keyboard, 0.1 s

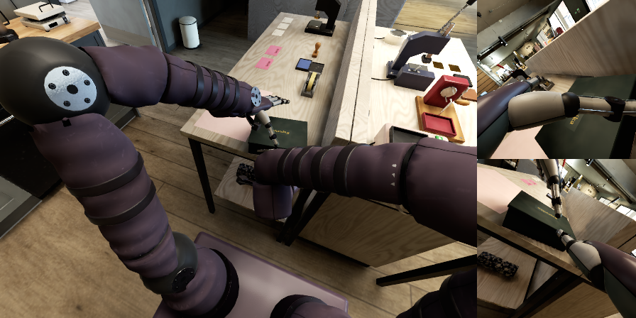R 130 580 319, 6 98 16, 55 -17 82, 30, tips 61 119 82, 27 156 114, 4 170 116, -18 161 111, -41 136 96. L 96 522 548, 22 96 19, -70 29 -66, 114, tips 118 6 92, 27 -159 110, 4 -160 126, -16 -147 124, -36 -127 106. Camera 1488, 0 80 60, 100 0 0

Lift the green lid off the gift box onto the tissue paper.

R> f1 s2 k1 L> thumb -2 0 3
